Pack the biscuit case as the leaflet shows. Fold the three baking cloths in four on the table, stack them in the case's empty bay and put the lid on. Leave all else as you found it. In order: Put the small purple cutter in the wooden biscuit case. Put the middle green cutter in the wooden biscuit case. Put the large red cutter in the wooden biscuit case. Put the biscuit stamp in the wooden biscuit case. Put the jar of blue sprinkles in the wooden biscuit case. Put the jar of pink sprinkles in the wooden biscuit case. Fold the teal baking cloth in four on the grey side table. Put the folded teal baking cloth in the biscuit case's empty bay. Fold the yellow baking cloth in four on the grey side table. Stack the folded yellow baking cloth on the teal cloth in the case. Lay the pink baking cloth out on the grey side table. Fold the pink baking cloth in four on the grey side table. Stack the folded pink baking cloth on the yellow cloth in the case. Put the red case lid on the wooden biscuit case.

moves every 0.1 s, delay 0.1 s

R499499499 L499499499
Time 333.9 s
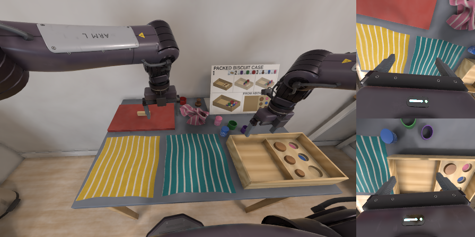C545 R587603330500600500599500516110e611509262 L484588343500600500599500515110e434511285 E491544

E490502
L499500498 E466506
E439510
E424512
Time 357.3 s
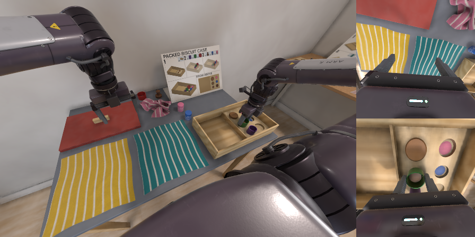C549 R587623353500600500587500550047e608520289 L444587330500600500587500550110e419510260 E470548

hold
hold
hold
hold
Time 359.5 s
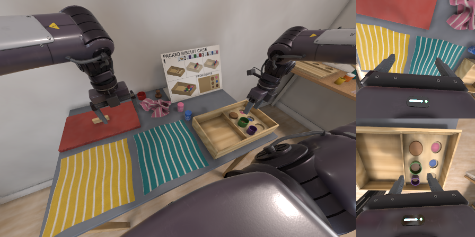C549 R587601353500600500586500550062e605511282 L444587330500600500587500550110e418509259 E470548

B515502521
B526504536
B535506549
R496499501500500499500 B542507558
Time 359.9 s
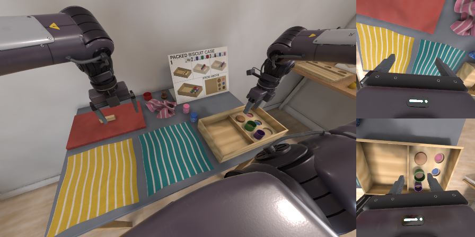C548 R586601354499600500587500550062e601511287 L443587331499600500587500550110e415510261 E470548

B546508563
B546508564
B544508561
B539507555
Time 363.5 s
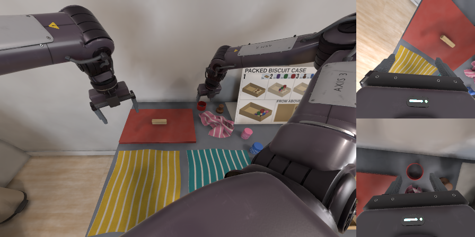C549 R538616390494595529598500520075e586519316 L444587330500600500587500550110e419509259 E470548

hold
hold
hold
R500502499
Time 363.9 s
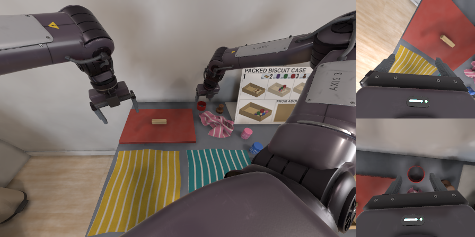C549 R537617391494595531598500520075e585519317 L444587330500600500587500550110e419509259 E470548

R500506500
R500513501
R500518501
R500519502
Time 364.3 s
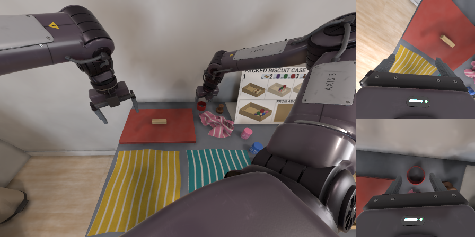C549 R537622392494595530598500520075e584521318 L444587330500600500587500550110e419509259 E470548

R500517502
R499511500
R500506499
R500502499
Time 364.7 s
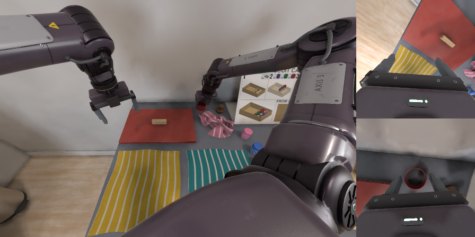C549 R537628393494595531598500520075e582523320 L444587330500600500587500550110e419509259 E470548

hold
hold
R500498499500500500497
hold
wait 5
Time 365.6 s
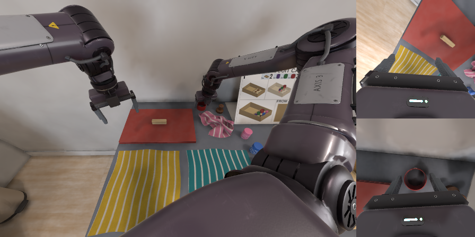C549 R537629393494595530598500520075e582524321 L444587330500600500587500550110e419509259 E470548

hold
R500499498500500500497
hold
R500499499500500500497
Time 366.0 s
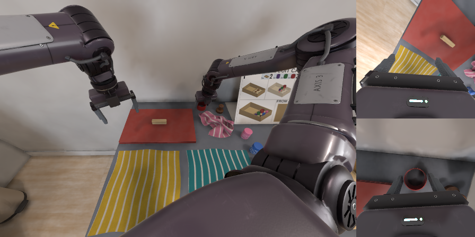C549 R537629393494595530598500520069e582524321 L444587330500600500587500550110e419509259 E470548

hold
R500499499500500500497
hold
R500498498500500500497
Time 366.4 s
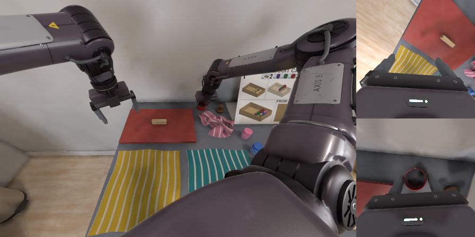C549 R537629393494595530598500520063e582524321 L444587330500600500587500550110e419509259 E470548

hold
R500499498500500500497
R500499499
R499499499500500500497
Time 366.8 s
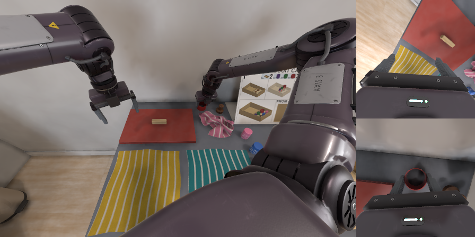C549 R537629393494595530598500520058e582524321 L444587330500600500587500550110e419509259 E470548

hold
R500499498501500500497
hold
hold
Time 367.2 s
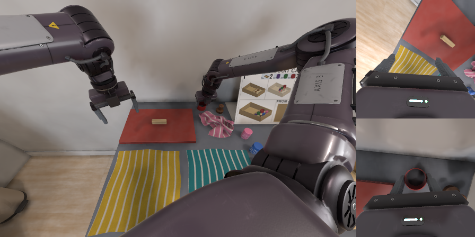C549 R537629393494595531598500520057e582524321 L444587330500600500587500550110e419509259 E470548

R500499499
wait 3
R500492498
R500483497
R500470495
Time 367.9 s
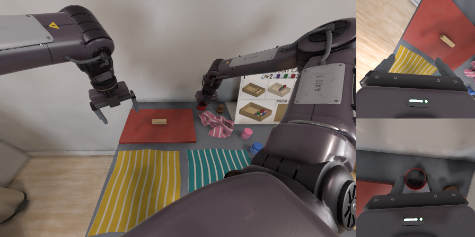C549 R537628393494595531598500520057e582524320 L444587330500600500587500550110e419509259 E470548

R501460492e504484489
R505459487500498500500
R509464482500495500500
R513476478499490500500
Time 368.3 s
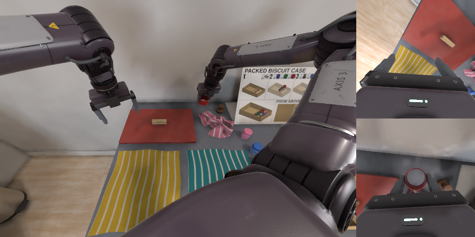C549 R538613390493595531598500521057e587518314 L444587330500600500587500550110e419509259 E470548

R514486476500485499500
R515492474500483499500
R516495472500483500500
R517497470500483500500e523511475
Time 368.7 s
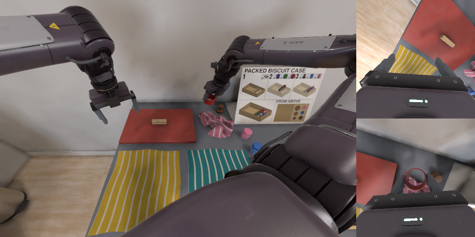C549 R544606380488595529591500540057e599521304 L444587330500600500587500550110e419509259 E470548

R517497469500482500500e517501472
R518496469500482499500e512492470
R519496469500483499500e508487469
R520497470499483500500e505484469
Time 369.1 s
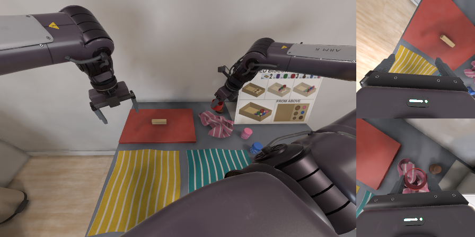C549 R551605367480595524577500564057e608522291 L444587330500600500587500550110e418509259 E470548

R521498470499483500500
R523498471500483500500
R523498472500483500500
R522498474500482500500
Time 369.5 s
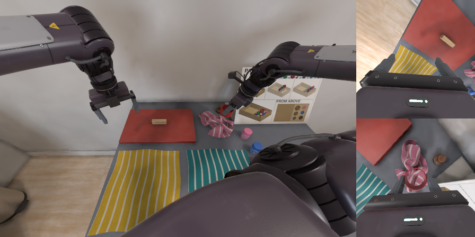C549 R561604355475595518558500582057e609515276 L444587330500600500587500550110e419510259 E470548

R522498476500482500500
R522498477500483499500
R521498478500483499500e497493488
R521499479500482500500e500499491
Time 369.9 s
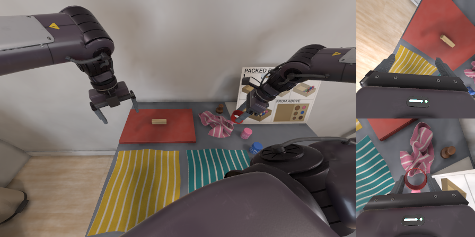C549 R570604346471595512537500593057e608510266 L444587330500600500587500550110e419510259 E470548

R523499480500482500500e501502493
R524499480500483500500e502504494
R524499480500483500500e503505495
R525500479500482499500e501502497
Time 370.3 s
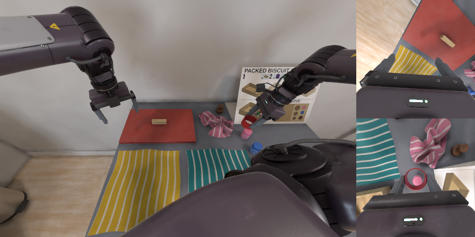C549 R581604336469595503508500600057e608510260 L444587330500600500587500550110e418510259 E470548

R525500480500482499500e500500499
R525499481500483500500e499498501
R526499480500483500500e499499502
R527500480500482499500e497495504
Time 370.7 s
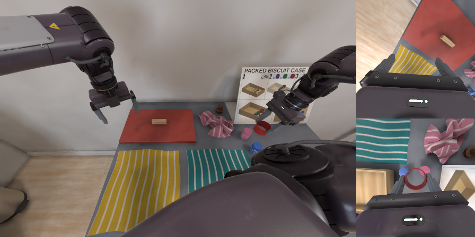C549 R592604328469595495482499598057e608510258 L444587330500600500587500550110e418510259 E470548

R526500480500482499500
R526499480500482500500e493490508
R526499481500482500500e497496507
R527500481500483499500e496495508
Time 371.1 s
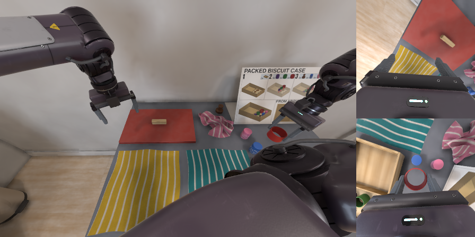C549 R604604320472595487456500590057e605507259 L444587330500600500587500550110e418510260 E470548

R527500481500482499500e493491510
R526499480500482500500
R526499480500483500500
R527500481500483500500
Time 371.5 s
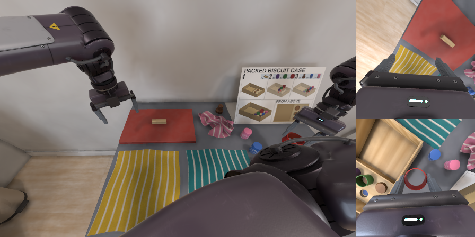C549 R616604311477595480434500575057e603503262 L444587330500600500587500550110e418510259 E470548

R527500481500482499500
R527499481500482499500
R527499481500482500500
R527500481500483500500
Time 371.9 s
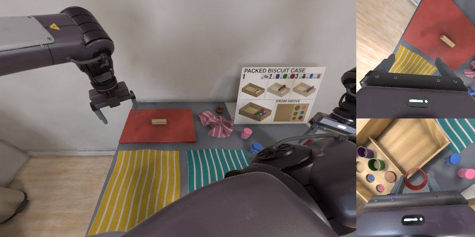C549 R628604304483595474416500554057e599500266 L444587330500600500587500550110e418510259 E470548

R527500481500483500500
R527500482500482500500
R526500482500482499500
R523502484500483499500
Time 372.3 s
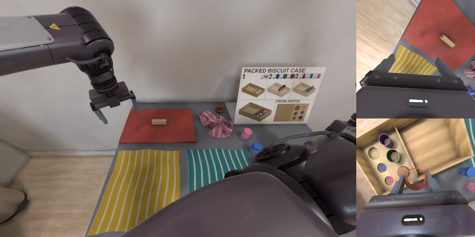C549 R640605296490595470405499530057e597498270 L444587330500600500587500550110e418510260 E470548

R520506486500484500500
R514517489500490500500
R510525493
R505523496
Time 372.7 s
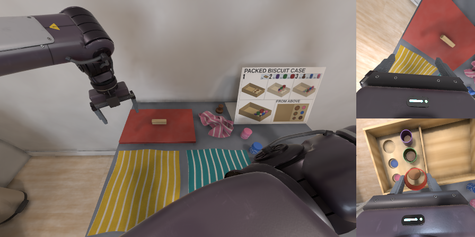C549 R649609290497595469400500509057e598499272 L444587330500600500587500550110e418510260 E470548

R501515498
R499506499
hold
hold
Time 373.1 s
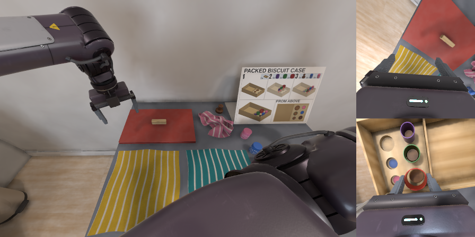C549 R650616289497595469400500508057e601503273 L444587330500600500587500550110e418510259 E470548

hold
R500501498
R499503497
R499506497
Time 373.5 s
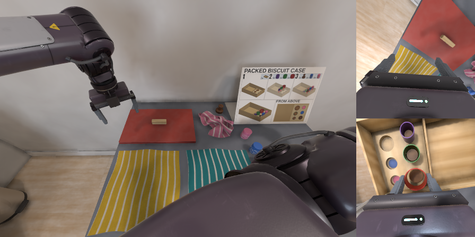C549 R650616289497595469400500509057e601503273 L444587330500600500587500550110e418510260 E470548

R499508497
R499508497
R499507498
R499506498
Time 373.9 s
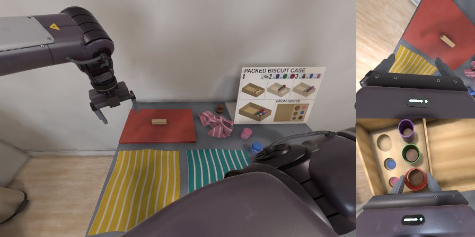C549 R650620289497595469400500508057e602504273 L444587330500600500587500550110e418510260 E470548

R500505499
R500505498
R500504499
R499503499
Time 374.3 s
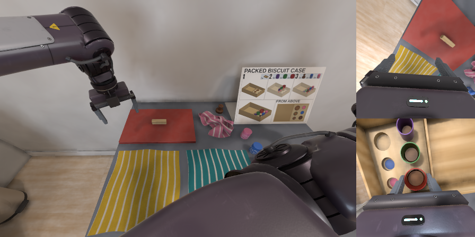C549 R650623289497595469400500509057e603506273 L444587330500600500587500550110e418510259 E470548

R499503498
hold
hold
R499501498
R499500498501499500513
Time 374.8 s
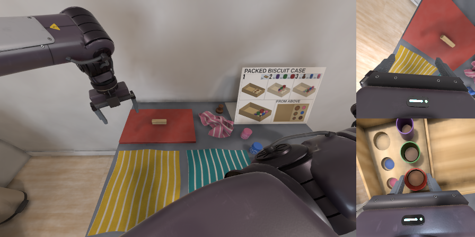C549 R650623289498595469400500509057e604506274 L444587330500600500587500550110e418510260 E470548

hold
R499500498500500500500
hold
hold
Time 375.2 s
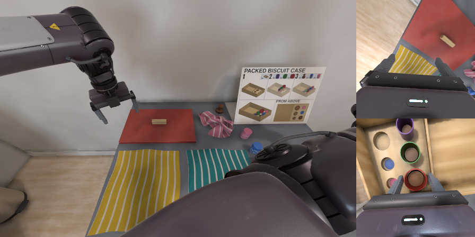C549 R650623288498595469400500508070e604506273 L444587330500600500587500550110e418510260 E470548

hold
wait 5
R499499500
Re503503499
hold
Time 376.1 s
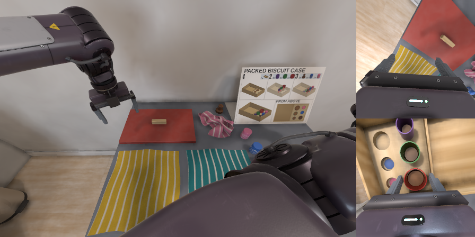C549 R650623289498595469400500508070e603506273 L444587330500600500587500550110e418510260 E470548

hold
R500493499
R500484500
R498470502
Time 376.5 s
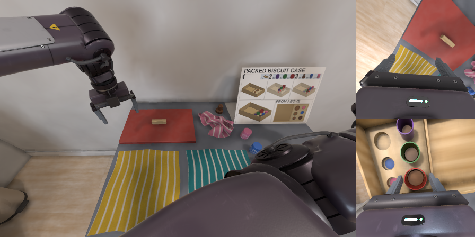C549 R650621289498595469400500508070e603506272 L444588330500600500587500550110e418510260 E470548

R496461504500499500500
R489463509500495500500
R481472513500491501500
R474484517500487501500
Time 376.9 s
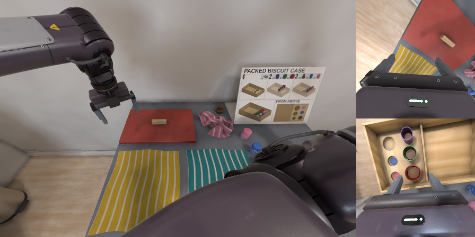C549 R647606293500595469400500503070e597498272 L444588330500600500587500550110e418510260 E470548

R469494520501484501500e498497489
R466498521501483501500e508506482
R466497521501483500497e508506487
R466497521501483500500e506505495
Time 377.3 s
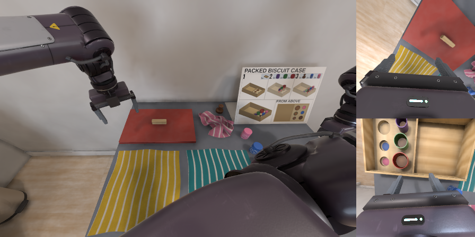C549 R633603302506595471402499479070e594495267 L444587330500600500587500550110e418510259 E470548

R465498522500483501500e510508498
R464498522500483501500e514513500
R465497522501483501497e511511504
R466498521501483501500
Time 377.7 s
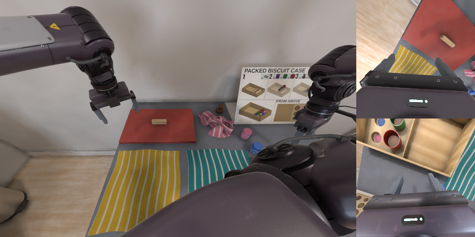C549 R618602312513596474411499454064e598499264 L444587330500600500587500550110e419510259 E470548

R466498521501483501497
R465498522501483501500
R464498522500483500497
R465497522500483500500
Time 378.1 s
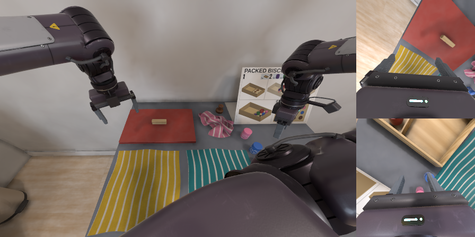C549 R602602322518596479427499432058e599500269 L444587330500600500587500550110e419510260 E470548

R466497522501483501497
R467498523501483501500
R468499523501482501497
R470500524501483501500
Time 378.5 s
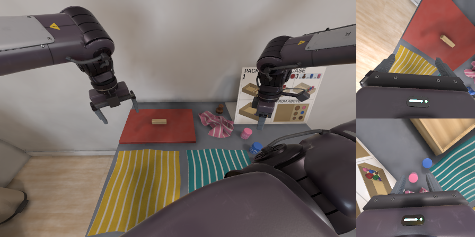C549 R588601333523596485447499415052e597500279 L444587330500600500587500550110e419510259 E470548

R472500526501483501497
R473501529501484501500
R474503532501486500500
R476504537500488500500
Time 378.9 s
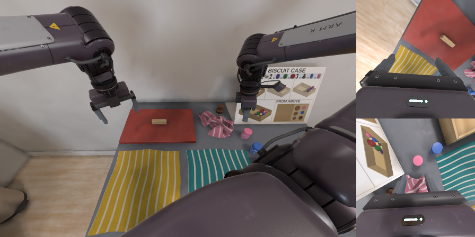C549 R575601345525597492470500405049e593501290 L444587330500600500587500550110e419510259 E470548

R478506541500488501500
R481507543501488501500
R484508544501489500500e475513534
R486510544501489500500e476517533
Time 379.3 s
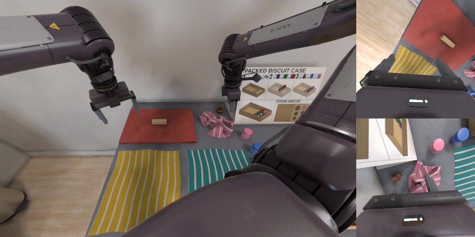C549 R567604361526597496486499401049e582502305 L444587330500600500587500550110e419509259 E470548

R489513542501489500500e478520531
R496517535501492500500e482521527
R503521525
R505517514501499500500
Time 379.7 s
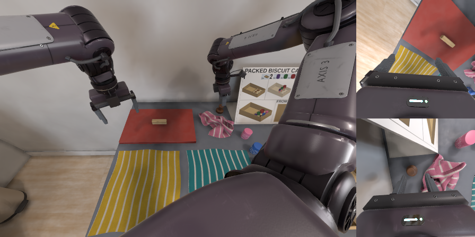C549 R563612381526597500501499400049e573510317 L444587330500600500587500550110e419509259 E470548

R504510506
R502504501
R501500499
hold
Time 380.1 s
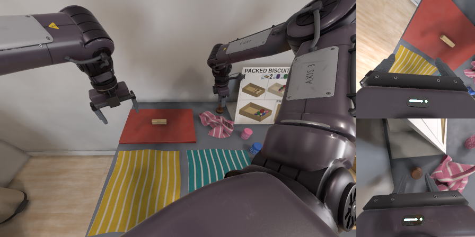C549 R564617384526597500502500400049e571514321 L444587330500600500587500550110e419509259 E470548

hold
R501502498
R502506498
R503511497
R504516497
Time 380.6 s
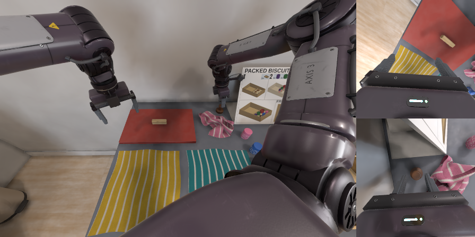C549 R565618384526597501502500400049e571515321 L444587330500600500587500550110e419509259 E470548

R504517497
R503514497
R502510497
R501505497
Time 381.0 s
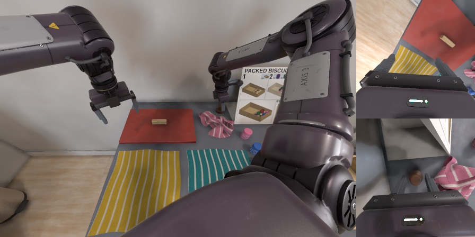C549 R567625384526597501502500400049e572518323 L444587330500600500587500550110e419509259 E470548

R501502498
hold
hold
hold
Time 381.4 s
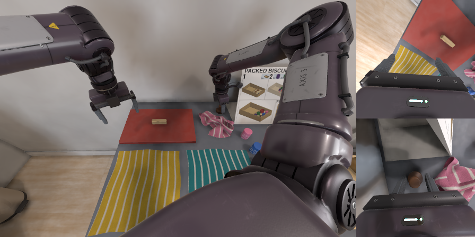C549 R567627383526597501502500400049e572519323 L444587330500600500587500550110e419509259 E470548

R499498499500500500497
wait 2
R500499498500500500497
hold
R500499498500500500497
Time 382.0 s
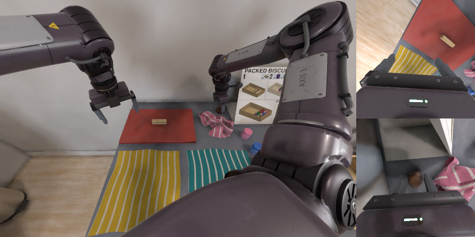C549 R567627383526597500502500400044e572519323 L444587330500600500587500550110e419509259 E470548

hold
R500498499500500500497
hold
R500499498500500500497
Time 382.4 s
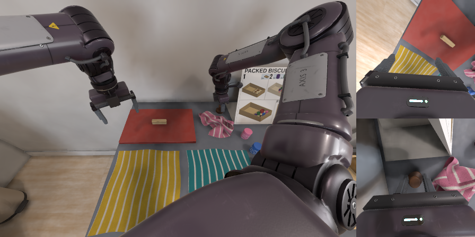C549 R567627383526597500502500400038e572519323 L444587330500600500587500550110e419509259 E470548

hold
R500499499501500500497
hold
R500498498500500500497
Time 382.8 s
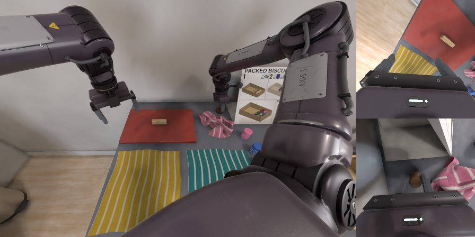C549 R567627383526597501502500400032e572519323 L444587330500600500587500550110e419509259 E470548

hold
R500499499500500500497
hold
R499499499500500500497
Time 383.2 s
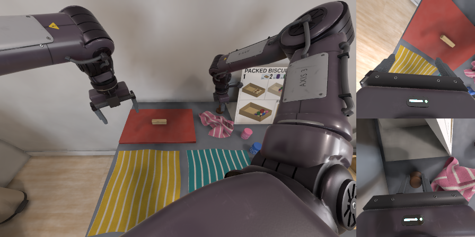C549 R567627383526597500502500400029e572519323 L444587330500600500587500550110e419509259 E470548

hold
hold
hold
R499492497
